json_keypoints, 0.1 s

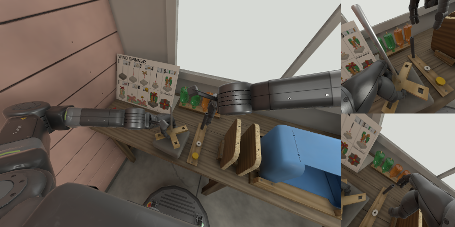R 434 -44 969, 0 8 -100, 100 -10 0, 69, tips 15 6 124, 23 90 125, 7 89 125, -10 41 66, -21 39 60. L 381 107 855, -7 -35 -93, -98 21 0, 28, tips 16 -17 124, 15 -76 125, 6 -45 63, -10 -43 56, -22 -41 51. Base. Head 16 48. Camera 91 22 1366, 60 18 -78, 27 -96 -1
{"right": {"points": [433.6, -53.4, 1088.7, 389.9, -40.0, 969.2, 478.3, -48.5, 968.9], "thumb": [15.1, 5.8, 124.2], "index": [23.3, 90.0, 125.1], "middle": [6.6, 89.2, 124.9], "ring": [-9.8, 40.6, 65.7], "little": [-21.0, 39.0, 59.5]}, "left": {"points": [389.8, 149.4, 967.2, 357.6, 112.5, 855.0, 404.9, 102.3, 855.2], "thumb": [15.8, -17.2, 124.4], "index": [14.6, -76.3, 125.4], "middle": [6.1, -44.9, 62.6], "ring": [-10.1, -42.8, 55.7], "little": [-21.7, -41.5, 51.1]}, "base": [0.0, 0.0, 0.000], "head": [0.272, 0.842]}

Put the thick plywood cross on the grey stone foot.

{"right": {"points": [447.4, -60.5, 1068.9, 420.8, -33.2, 950.4, 484.2, -49.7, 950.6], "thumb": [15.1, 19.4, 124.3], "index": [23.3, 76.7, 125.1], "middle": [6.6, 77.1, 124.8], "little": [-20.8, 39.0, 59.7]}, "left": {"points": [390.2, 150.2, 970.5, 356.6, 113.6, 858.3, 406.8, 102.7, 858.6], "thumb": [15.8, -13.8, 124.4], "index": [14.6, -79.8, 125.4], "middle": [6.1, -44.4, 64.1], "ring": [-10.7, -42.5, 55.9], "little": [-21.3, -41.4, 51.5]}, "base": [0.1, 0.0, 0.000]}
